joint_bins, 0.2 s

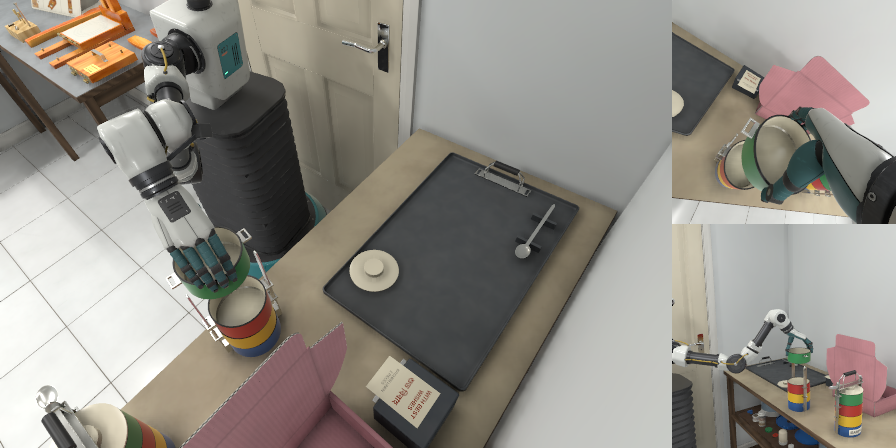R joints 77 41 72 22 -106 0, 564 -564 1087, 1 -2 -100, 94 -34 2, 96, tips 15 -13 121, 21 115 118, 4 115 120, -13 112 118, -28 106 100. Torso joints 230. Base. Camera 1004 -766 1649, -39 50 -77, 84 53 -9

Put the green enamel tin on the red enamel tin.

111 132 140 136 133 135 255 128 128 128 128 128 128 128 128 128 128 128 128 128 128 128 128 128 128 128
